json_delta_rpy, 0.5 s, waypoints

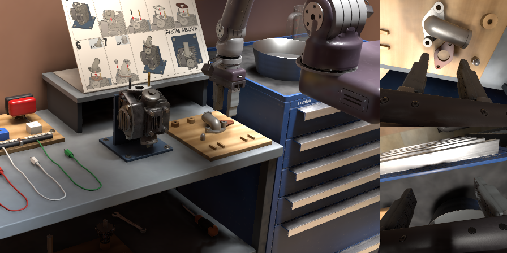R 314 -156 222, 0 0 -100, 0 100 0, 94. L 438 136 59, -1 0 -100, 100 3 -1, 47. Base. Camera -792 1210 703, 72 -56 -40, -59 -80 6

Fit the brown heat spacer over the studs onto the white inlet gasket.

{"right": {"position": {"x": 0.2, "y": 0.0, "z": -0.1}}, "left": {"position": {"x": -0.3, "y": 0.3, "z": -33.3}, "rotation": {"roll": 0.0, "pitch": -0.1, "yaw": 0.1}}}
